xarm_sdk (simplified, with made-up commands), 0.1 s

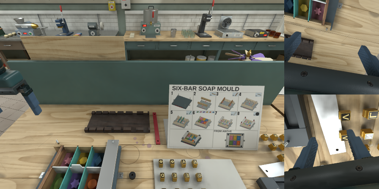R 408 -633 76, 0 0 -100, 99 15 0, 57. L 421 371 316, 1 0 -100, 0 100 0, 110. Base. Head 0 36. Camera 117 0 594, 81 0 -59, 0 -100 0
right.set_servo_cartesian([408.4, -633.2, 75.8, -180.0, 0.2, 98.7])
right.set_gripper_position(438)
left.set_servo_cartesian([421.4, 370.8, 315.6, -179.9, 0.4, -179.9])
left.set_gripper_position(850)
base.move(0.0, 0.0, 0.0)
head.move(-0.1, 36.0)

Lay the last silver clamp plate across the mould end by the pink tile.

right.set_servo_cartesian([408.4, -633.2, 72.8, -180.0, 0.2, 98.7])
left.set_servo_cartesian([421.4, 370.8, 315.7, -179.9, 0.4, -179.9])
base.move(-0.1, -0.2, 0.0)
